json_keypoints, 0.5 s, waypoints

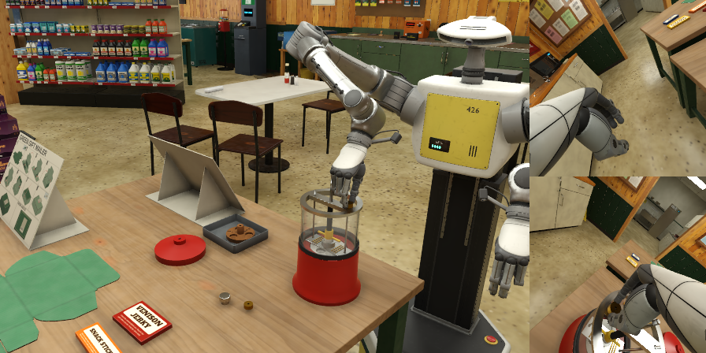R 596 -108 292, 0 1 -100, 100 -1 0, 8, tips 16 33 134, 17 68 135, 7 47 74, -11 44 66. L 600 275 204, 0 0 -100, -99 -17 0, 30, tips 15 -27 134, 25 -73 135, 7 -74 135, -11 -44 71. Base. Camera 1569 411 794, -72 -59 -37, -64 77 0
{"right": {"points": [596.2, -109.7, 411.6, 581.9, -108.1, 291.7, 610.3, -108.4, 291.6], "thumb": [15.7, 33.0, 133.6], "index": [16.7, 68.4, 135.2], "middle": [7.3, 47.0, 74.5], "ring": [-10.9, 43.6, 65.7]}, "left": {"points": [599.7, 274.9, 324.1, 575.1, 271.1, 204.1, 624.3, 279.5, 204.2], "thumb": [14.7, -27.3, 134.5], "index": [25.3, -73.2, 135.2], "middle": [6.7, -73.9, 135.4], "ring": [-10.8, -43.8, 71.3]}, "base": [0.0, 0.0, 0.000]}

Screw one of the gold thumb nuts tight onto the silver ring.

{"right": {"points": [595.7, -107.6, 412.2, 590.2, -100.0, 292.2, 601.7, -116.3, 292.2], "thumb": [16.6, 49.9, 128.6], "index": [19.4, 51.4, 129.7], "middle": [7.4, 47.1, 68.8], "ring": [-10.9, 44.8, 61.3]}, "left": {"points": [599.2, 274.4, 324.2, 575.0, 270.7, 204.1, 624.6, 279.2, 204.4], "thumb": [14.6, -26.6, 133.8], "index": [25.8, -72.4, 135.2], "middle": [6.7, -73.7, 135.3], "ring": [-10.8, -43.7, 71.4]}, "base": [-0.1, 0.4, 0.000]}
